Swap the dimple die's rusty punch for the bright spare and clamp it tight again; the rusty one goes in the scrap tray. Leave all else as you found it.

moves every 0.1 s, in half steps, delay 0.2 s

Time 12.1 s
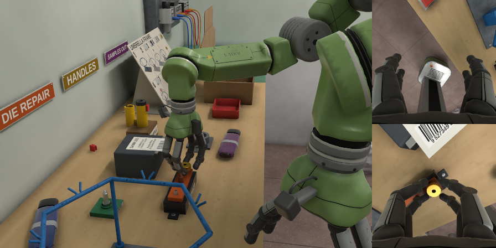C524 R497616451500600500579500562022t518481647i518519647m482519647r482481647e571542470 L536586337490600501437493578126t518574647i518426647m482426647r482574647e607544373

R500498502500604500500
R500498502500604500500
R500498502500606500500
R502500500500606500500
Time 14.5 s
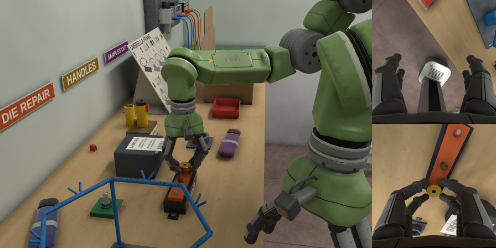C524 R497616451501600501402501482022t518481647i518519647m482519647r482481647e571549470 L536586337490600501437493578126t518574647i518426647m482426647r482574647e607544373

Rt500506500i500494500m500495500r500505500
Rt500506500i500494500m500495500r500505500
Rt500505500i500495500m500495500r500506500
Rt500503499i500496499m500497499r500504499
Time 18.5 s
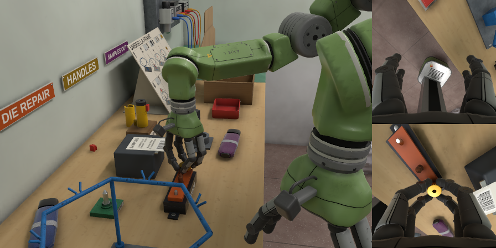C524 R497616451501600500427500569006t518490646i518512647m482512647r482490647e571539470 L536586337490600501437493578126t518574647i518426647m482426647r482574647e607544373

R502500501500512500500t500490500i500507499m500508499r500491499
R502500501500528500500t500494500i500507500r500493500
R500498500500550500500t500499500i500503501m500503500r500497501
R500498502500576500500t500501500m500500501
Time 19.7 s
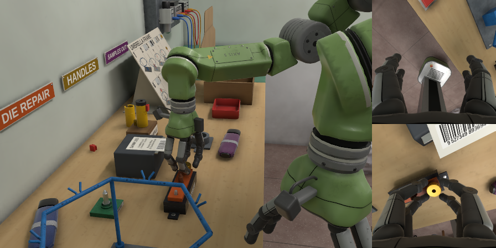C524 R497616451501600500562500578022t518481647i518519647m482519647r482482647e571543470 L536586337490600501437493578126t518574647i518426647m482426647r482574647e607544373

R500498502500610500500
R502500501500608500500
R502500501500608500500
R502498500500610500500
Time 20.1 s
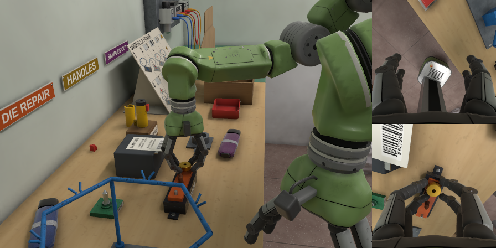C524 R497616451500600500600500508022t518481647i518519647m482519647r482482647e572545470 L536586337490600501437493578126t518574647i518426647m482426647r482574647e607544373

R502498500500610500500
R502498500500610500500
R502500501500610500500
R500500502500608500500
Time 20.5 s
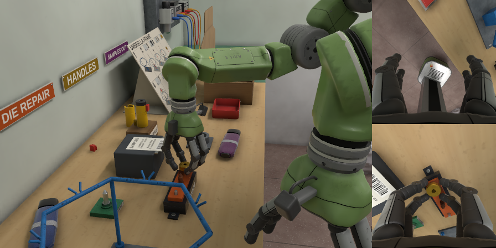C524 R498616451500600500574500433022t518481647i518519647m482519647r482482647e572546470 L536586337490600501437493578126t518574647i518426647m482426647r482574647e607544373

R500498502500608500500
R502498501500610500500
R502500500500610500500
R500498500500610500500
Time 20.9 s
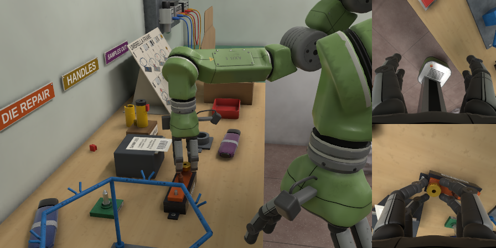C524 R497616451500600500502500400022t518481647i518519647m482519647r482482647e572548470 L536586337490600501437493578126t518574647i518426647m482426647r482574647e607544373

R502498501500610500500
R502498501500608500500
R502500500500604500500
R500500500500588500500
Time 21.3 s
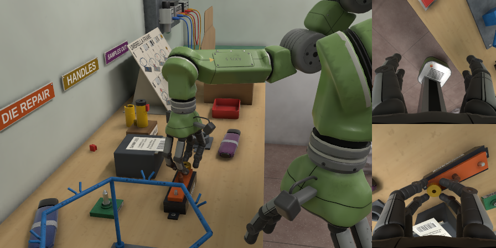C524 R497616451500600500436500423022t518481647i518519647m482519647r482482647e572549470 L536586337490600501437493578126t518574647i518426647m482426647r482574647e607544373

R500498502500564502500
R502498501500534500500
R502500501500512500500
hold
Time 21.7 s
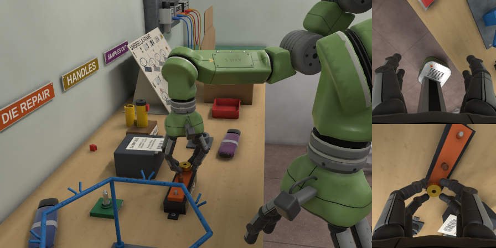C524 R497616451500600501402500480022t518481647i518519647m482519647r482482647e572550470 L536586337490600501437493578126t518574647i518426647m482426647r482574647e607544373

hold
R502498500t500503500i500497500m500497500r500503500
Rt500505500i500495500m500495500r500505500
Rt500505500i500495500m500495500r500505500
Rt500505500i500495500m500495500r500505500
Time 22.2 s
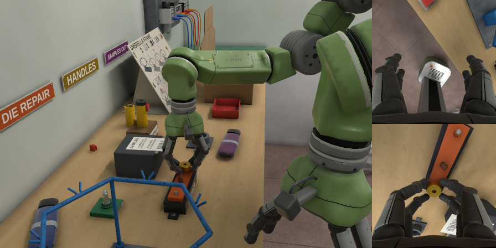C524 R497616451500600501402500482021t518482647i518518647m482518647r482482647e572550470 L536586337490600501437493578126t518574647i518426647m482426647r482574647e607544373

Rt500502499i500496499m500496499r500504499
Rt500507497i500490496m500490496r500510496
R502498501500496500500t500511495i500484492m500483492r500517492
R502498501500476500500t500510496i500485493m500484493r500516493
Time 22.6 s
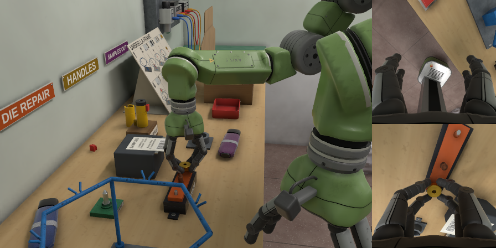C524 R497616451500600501402500482009t518488646i518512647m482513647r482488647e572550470 L536586337490600501437493578126t518574647i518426647m482426647r482574647e607544373

R502498500500452500500t500506498i500489495m500489495r500511495
R502496500500424500500m500490496
R502496500500402500500i500490496
R502496500500392500500t499506498i500488495m500488495r500512495
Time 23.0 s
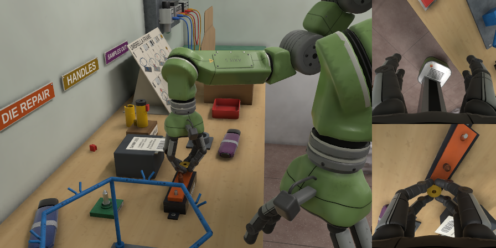C524 R497616451500600501406501465000t519493644i518509645m482508645r482492645e572550470 L536586337490600501437493578126t518574647i518426647m482426647r482574647e607544373

R502496500500390500500t499507497i500486494m500486494r500514494
R502498500500390500500t500508496i500485493m500486493r500515493
R502498501500390500500t500506497i500488495m500488495r500513494e498486500 Le498502499
R502496501500388500500t499504498i500491496m500492496r500510496
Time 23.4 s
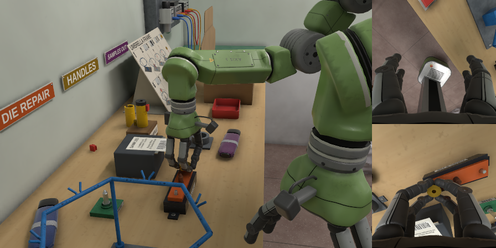C524 R497616451500600501457501410000t519493645i518508645m482508645r482491645e572549470 L536586337490600501437493578126t518574647i518426647m482426647r482574647e607544373

R502498501500388500500t499503499i500492497m500493497r500509497
R502498501500390500500t499502499i500493497m500494497r500508497
R502498501500390500500i500494498r500507497
R502498500500390498500t500501499i500495498m500496498r500506497
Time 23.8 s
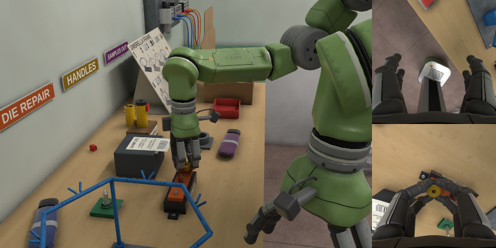C524 R497616451500600500537500407000t519492645i518508645m482508645r482491646e572547470 L536586337490600501437493578126t518574647i518426647m482426647r482574647e607544373

R502498500500390498500i500496498
R502498500500390500500i500495498m500495498r500507497
R502498501500390500500t499505498i500490496m500491496r500511496
R502498501500390500500t499508496i500486493m500487493r500515493
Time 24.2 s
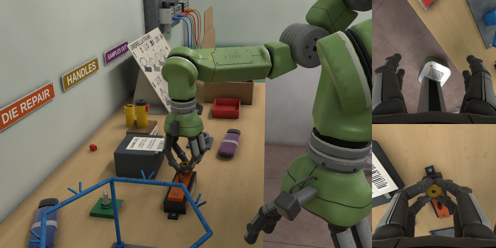C524 R497616451501600500593499463001t519491645i518509645m482508645r482490646e571545470 L536586337490600501437493578126t518574647i518426647m482426647r482574647e607544373

R502498500498390500500i500486493m500486493r500516493
R502498500498388500500t499507497i500488494m500488494r500514493
R502496500500390500500
R502496500500390500500i500487494m500488494r500514493
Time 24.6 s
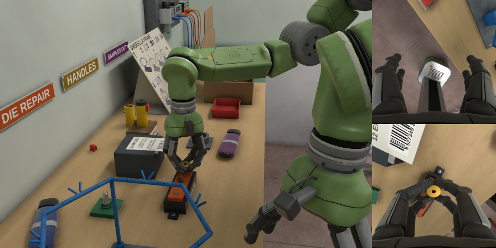C524 R497616451501600500590499543000t519493644i518508645m482507644r482492645e571544470 L536586337490600501437493578126t518574647i518426647m482426647r482574647e607544373

R502496500500390500500
R502496500500390500500i500488494m500489495r500513494
R502496500500388500500
R502498500500388500500t499505498i500489495r500512495
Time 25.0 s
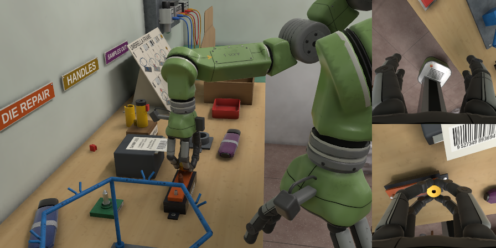C524 R497616451501600500530500595000t519493644i518508645m482507644r482492645e571543470 L536586337490600501437493578126t518574647i518426647m482426647r482574647e607544373

R502498500498394500500i500490495m500490496r500511495
R504496499498412500500
R502498500500436500500t500504498i500491496m500491496
R502498500500466500500m500491496r500509496
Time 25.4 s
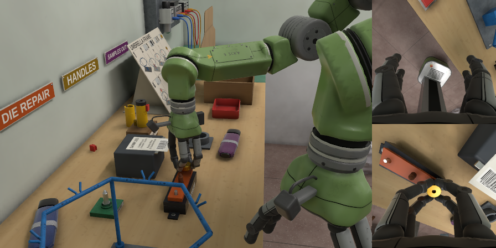C524 R497616451501600501460500592000t519493645i518508645m482508645r482492645e571541470 L536586337490600501437493578126t518574647i518426647m482426647r482574647e607544373

R502496500500488500500t499503499i500492497m500492497
Rt499503499r500508497
R502498500m500493497
Rt500501499i500494497m500495497r500506497
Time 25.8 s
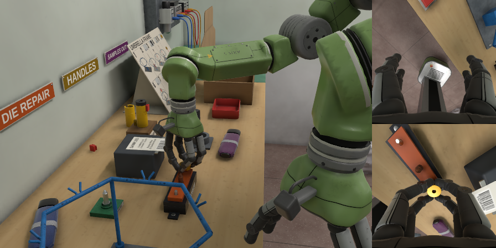C524 R497616451500600500427500569000t519493645i518509645m482508645r482492645e571540470 L536586337490600501437493578126t518574647i518426647m482426647r482574647e607544373

R502498501500504500500t500498500i500498499m500498499r500502499
R502498501500512500500t499493501i500505500m500505500r500496500
R502498500500530500500t499490502i500509501m500509501r500491501
R502498500500550500500t499491501i500510501m500509501r500490501
